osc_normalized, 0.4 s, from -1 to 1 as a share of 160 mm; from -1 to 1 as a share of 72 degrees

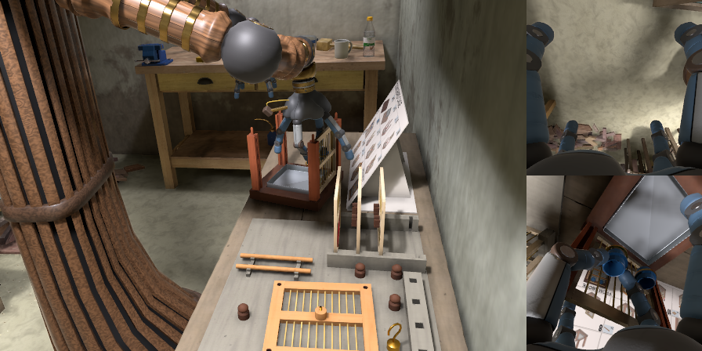R 604 80 153, 9 -4 -99, 49 87 1, 28, tips 0 -24 178, 115 0 177, 0 24 178, -116 0 177. L 366 939 105, 0 0 -100, 67 -74 0, 195, tips 0 110 179, 110 0 179, 0 -110 179, -110 0 179. Camera 584 -1123 673, -9 89 -44, 100 7 -7

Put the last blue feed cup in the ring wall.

[0.001, 0.001, -0.061, 0.000, 0.000, 0.000, 0.86, 0.000, 0.000, 0.000, 0.000, 0.000, 0.000, 0.000, 0.000, 0.000, 0.000, 0.000, 0.000, 0.000, 0.000, 0.000, 0.000, 0.000, 0.000, -1.00, 0.000, 0.000, 0.000, 0.000, 0.000, 0.000, 0.000, 0.000, 0.000, 0.000, 0.000, 0.000]
